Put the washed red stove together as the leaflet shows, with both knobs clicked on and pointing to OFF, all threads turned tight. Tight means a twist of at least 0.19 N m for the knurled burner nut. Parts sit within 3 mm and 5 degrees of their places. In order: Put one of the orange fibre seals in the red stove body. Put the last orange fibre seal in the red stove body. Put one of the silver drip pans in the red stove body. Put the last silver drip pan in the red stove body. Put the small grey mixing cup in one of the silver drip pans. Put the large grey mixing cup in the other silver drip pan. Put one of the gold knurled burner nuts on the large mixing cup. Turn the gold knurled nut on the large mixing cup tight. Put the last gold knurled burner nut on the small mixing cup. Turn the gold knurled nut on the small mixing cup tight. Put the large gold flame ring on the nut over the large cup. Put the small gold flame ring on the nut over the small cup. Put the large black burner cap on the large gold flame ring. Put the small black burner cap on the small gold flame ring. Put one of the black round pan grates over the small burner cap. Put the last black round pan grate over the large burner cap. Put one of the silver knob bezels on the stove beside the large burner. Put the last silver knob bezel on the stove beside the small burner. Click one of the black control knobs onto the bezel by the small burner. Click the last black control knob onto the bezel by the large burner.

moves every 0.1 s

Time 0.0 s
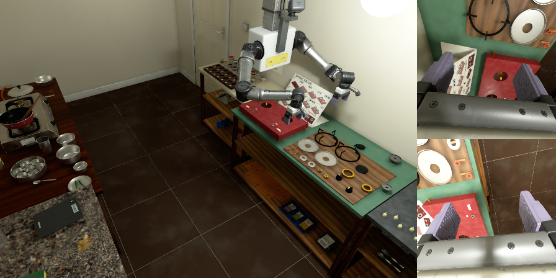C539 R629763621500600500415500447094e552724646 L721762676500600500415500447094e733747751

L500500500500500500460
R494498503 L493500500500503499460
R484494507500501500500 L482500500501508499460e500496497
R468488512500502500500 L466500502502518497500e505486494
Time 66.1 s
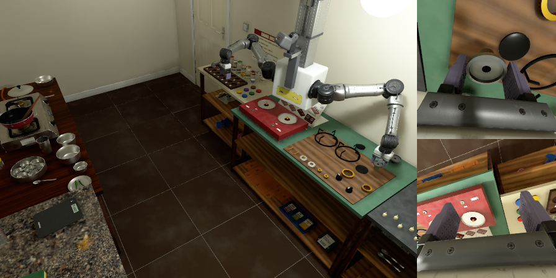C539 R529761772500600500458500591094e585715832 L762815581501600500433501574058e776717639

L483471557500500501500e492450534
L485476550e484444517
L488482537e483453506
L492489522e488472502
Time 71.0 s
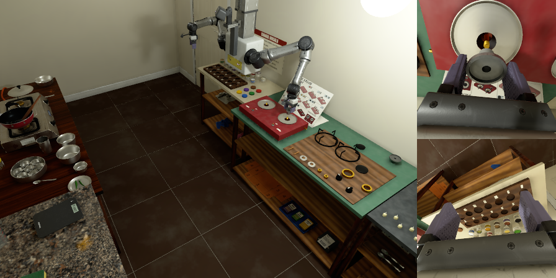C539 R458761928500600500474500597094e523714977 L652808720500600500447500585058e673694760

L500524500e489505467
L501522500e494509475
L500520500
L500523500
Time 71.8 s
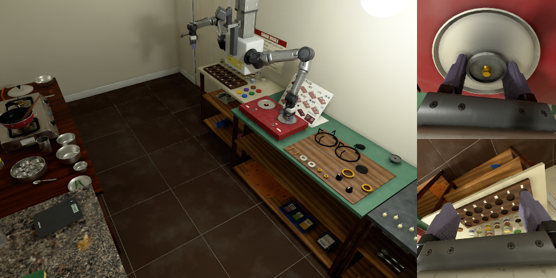C539 R458761928500600500474500597094e523714977 L652828720500600501447500585058e671705744

hold
hold
hold
L500501500500500500535
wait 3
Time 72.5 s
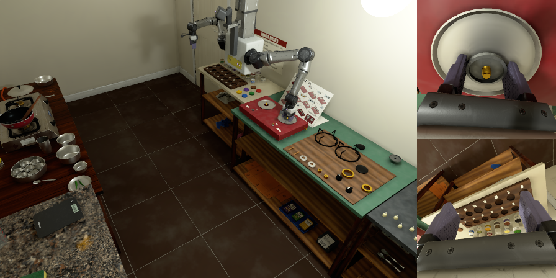C539 R458761928500600500474500597094e523714977 L652828720500600501447500585062e671706744

hold
hold
hold
hold
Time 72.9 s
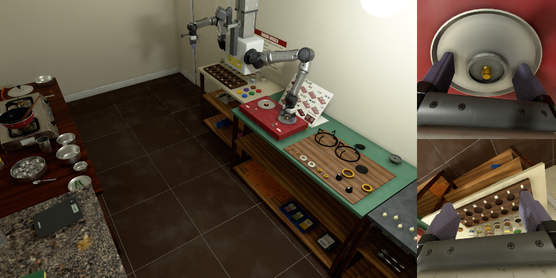C539 R458761928500600500474500597094e523714977 L652828720500600501447500585093e671706743

L500498500
L500490499e500492506
L503481496500497500500e499485510
L513478487500484500500e500485512
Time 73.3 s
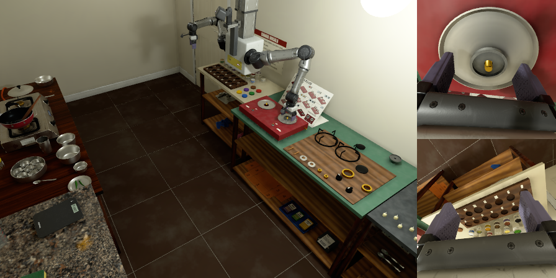C539 R458761928500600500474500597094e523715977 L653824719500600501445500584093e671703746

L522481478500469500500e502491511
L525488473500459500500e504500508
L524494473500455500500
L523499475500453500500
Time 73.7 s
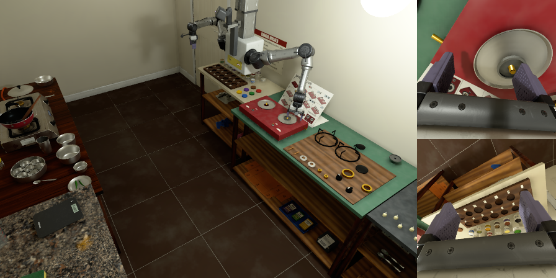C539 R458761928500600500474500597094e523715977 L664818708500600501407500536093e672702749

L522501476499453500500
L520503478499453499500
L520503479500454499500
L520503479500454500500
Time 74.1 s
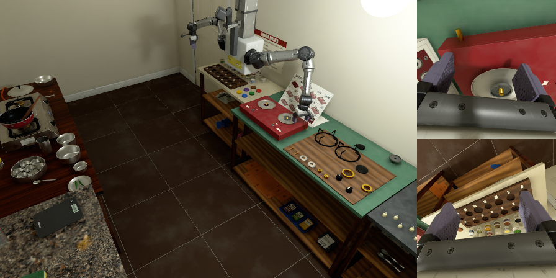C539 R458761928500600500474500597094e523715977 L672820699500600501405500469093e671705744

L520504479499454500500
L520504479500453500500
L519504478500453500500
L520504477500453499500
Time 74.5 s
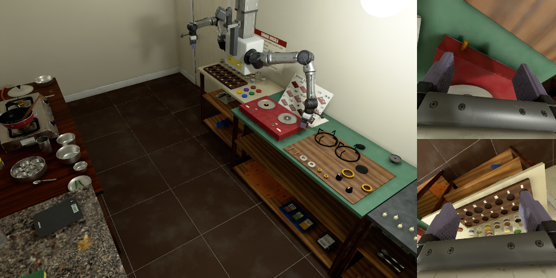C539 R458761928500600500474500597094e523715977 L681821690499600500446500416093e669709739

L522504476500454499500
L524505474499455499500e496520486
L525505474499458500500e502527493
L522504477500467500500e504529496
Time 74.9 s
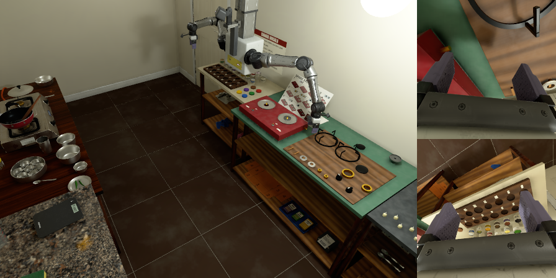C539 R458761928500600500474500597094e523715977 L689823680500600500500500400093e668718733

L517503482500477500500e503524498
L509502490500488499500
hold
hold
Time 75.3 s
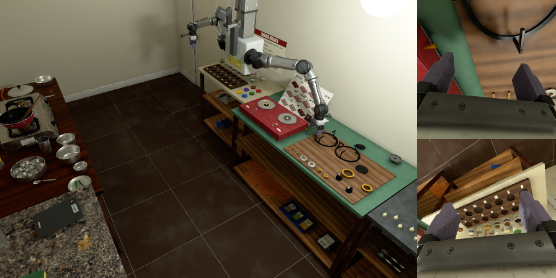C539 R458761928500600500474500597094e523714978 L694824675500600500522500402093e668724732

L500500500
hold
B499504502
B499511505
B500520508
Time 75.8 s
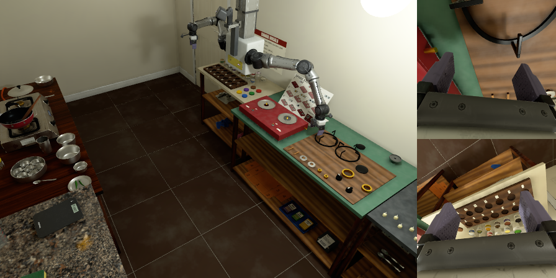C539 R459761925500600500474500596094e523714976 L697824675500600500522500403093e670724731

B501529511
B501537514
B501543517
B501549520
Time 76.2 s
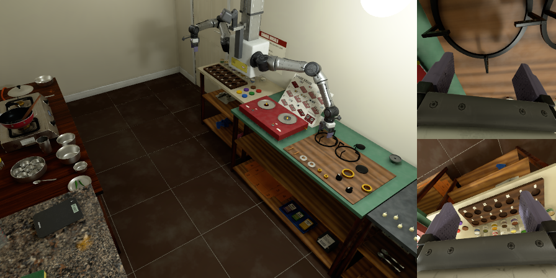C539 R463761906500600500469500595094e526714962 L712824666500600500526500404093e681724723

B502556523
B504561525
B505565526
B506569527
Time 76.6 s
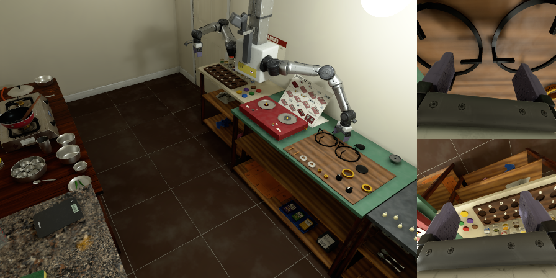C539 R472761875500600500463500593094e529714936 L737824654500600500533500406093e702724709

B508571528
B510572529
B511573530
B513572530
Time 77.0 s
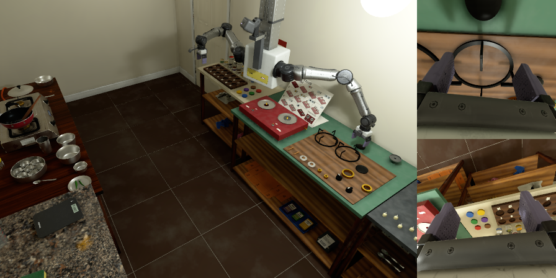C539 R482761838500600500455500589094e535714905 L766824641500600500541500409093e726724693

B515570529
B515567527
B515564526
B516559525
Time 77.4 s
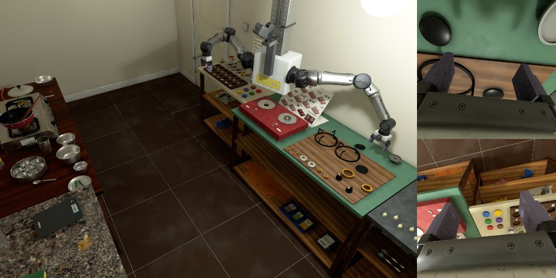C539 R493761804500600500448500585094e540714873 L792824630500600500548500413093e748724678

B516553523
B514547520
B513541517
L501500502500500500500 B512534514
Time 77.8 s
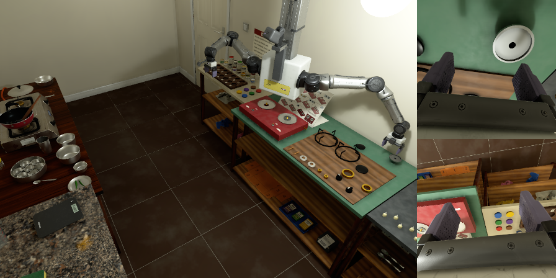C539 R501761779500600500443500582094e545714850 L809824622500600500553500415093e764724667

B510527512
B507519509
B504511505
hold
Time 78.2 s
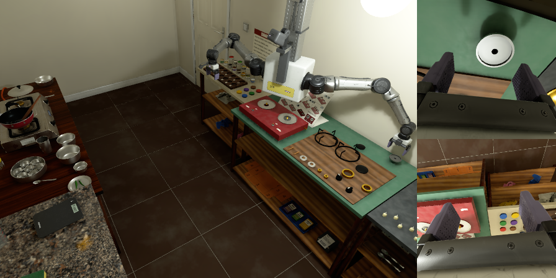C539 R504761769500600500441500581094e547714839 L816823619500600500555500417093e771724663

hold
L497502494 B500500500
L497503487500501500500
L497503482500502500500
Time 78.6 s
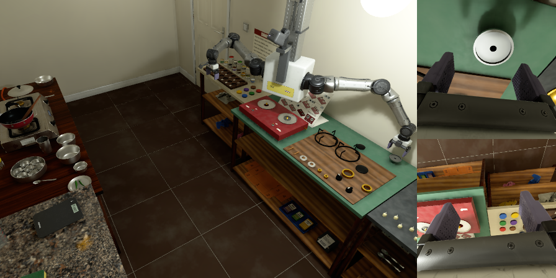C539 R504761770500600500441500581094e547714839 L815824616500600500554500416093e770725661

L497503485
L498503492
hold
hold
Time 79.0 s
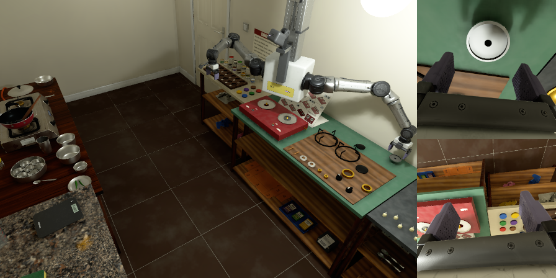C539 R504761770500600500441500581094e547714839 L814825613500600500554500416093e769727658

hold
L500510500
L500520500
L499527500
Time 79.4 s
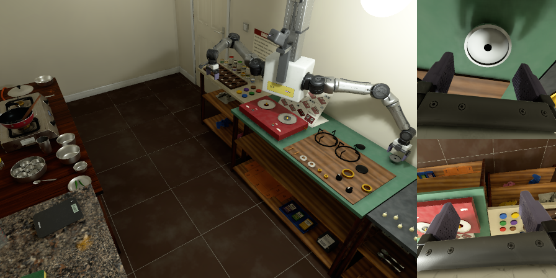C539 R504761770500600500441500581094e547714839 L814831613500600500554500416093e769731657

Re500500500 L500527500e499525497
L500520499500501500500e503527508
L500513500e505525516
L501507501e503516514
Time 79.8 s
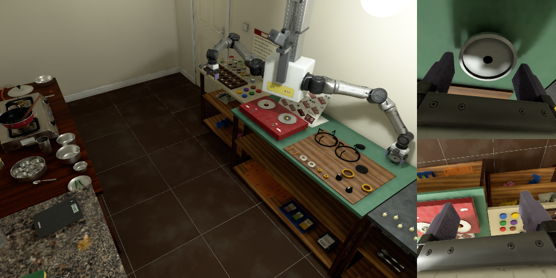C539 R504761770500600500441500581094e547715839 L814838613500600500553500415093e770741659

hold
hold
hold
L500500500500499500478
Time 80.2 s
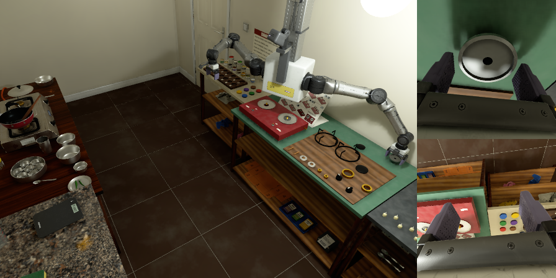C539 R504761770500600500441500581094e547715839 L814839613500600500553500415093e770743660

hold
L500500500500500500500
hold
hold
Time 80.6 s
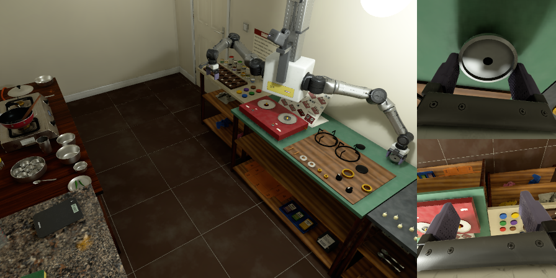C539 R504761770500600500441500581094e547715839 L814839613500600500553500415078e770743660

hold
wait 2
L500498500500500500493
L499491500500500500504
L497483501
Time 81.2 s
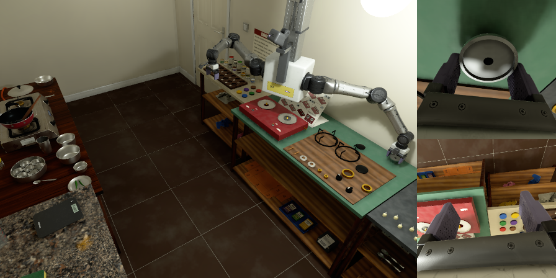C539 R504761770500600500441500581094e547715839 L814836613500600500553500415076e770741661

L485477502500503500500
L470473502500506500500
L454474503500510500500
L446477505500513501500
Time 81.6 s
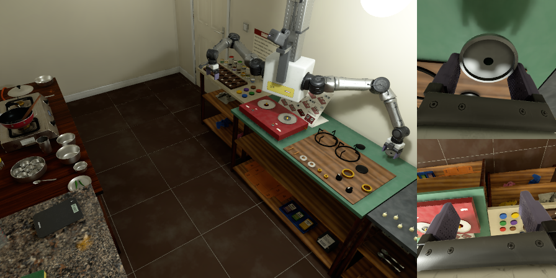C539 R504761770500600500441500581094e547715839 L800826614501600500544499410076e772726666

L444479511500516501500
L446479517500517501500
L449478525500518500500e496466522
L452478531500518500500e494466523
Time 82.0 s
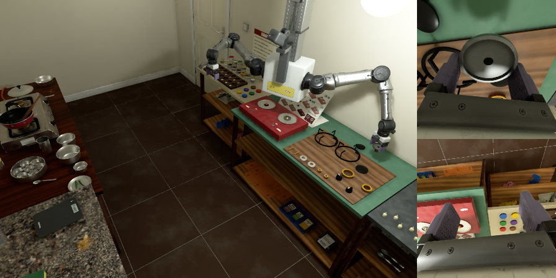C539 R504761769500600500441500581094e547715839 L778817622501600499520499402076e770710673

L456479537500518501500e492467524
L460480541500517501500e491469526
L464480543500515501500e490471529
L469482543501512501500
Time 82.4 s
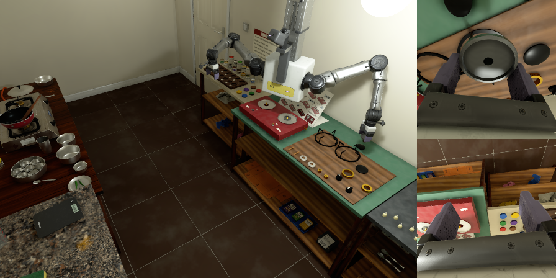C539 R504761770500600500441500581094e547714839 L763809636501600499500499400076e766696683

L477487534501509500500e488476514
L485491524500505500500e488478501
L493496512e492487496
hold
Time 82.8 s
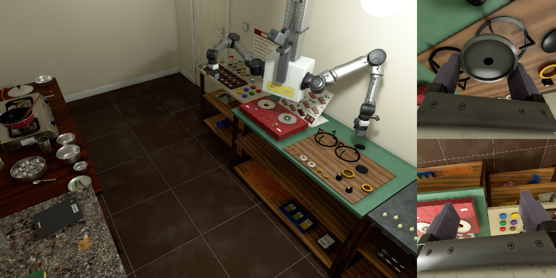C539 R504761770500600500441500581094e547714839 L756805647500600499491499400076e761687686

L500500501
hold
hold
B499497499
B497493498
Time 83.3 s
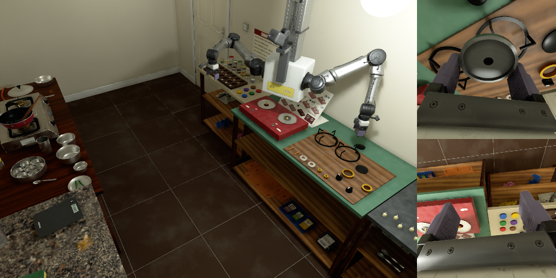C539 R504761770500600500441500581094e547715840 L756805647500600499491499400076e761687686

B495487496
B493481494
B490475493
B488469491
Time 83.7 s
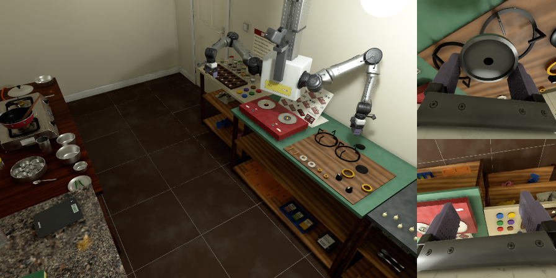C539 R500761778500600500443500582094e544715848 L750805651500600499490499401076e756687691

B487464490
B486459488
B484455487
B483451485
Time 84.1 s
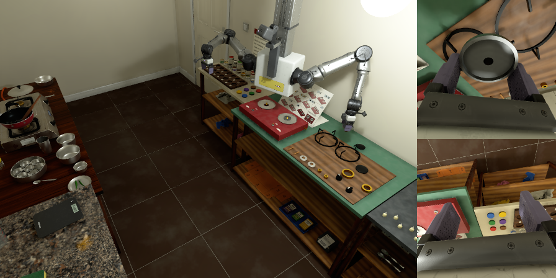C539 R494761795500600500445500583094e539715866 L740805661500600499487499401076e745687702

B482446484
B481442483
B481438483
B482435482
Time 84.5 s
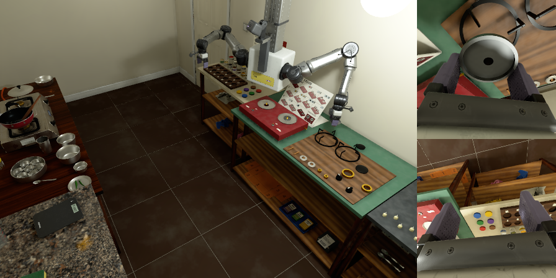C539 R482761826500600500449500586094e531715891 L720805679500600499481499402076e730687718

B482432481
B481430480
B481428479
B483426479
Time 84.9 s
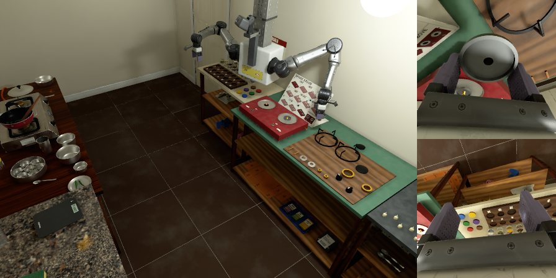C539 R471761855500600500454500589094e522715922 L702805696500600499477499403076e710687737

B485425479
B485425480
B486426480
B488426480
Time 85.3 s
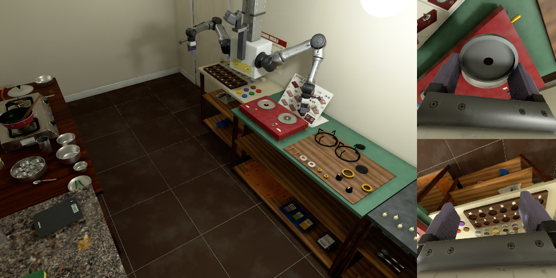C539 R457761890500600500459500591094e513715953 L678805718500600499471499404076e689687757

B489427479
B490429480
B491431481
B493433482
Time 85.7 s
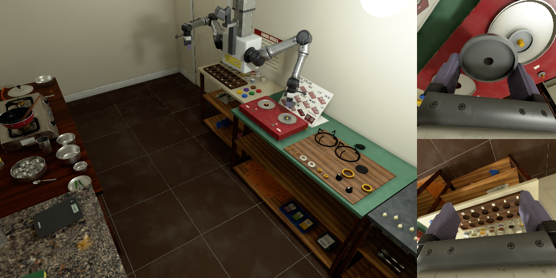C539 R445761923500600500465500594094e504715983 L656805738500600499465499406076e669687777

B494437483
B495441484
B496445485
B497449486
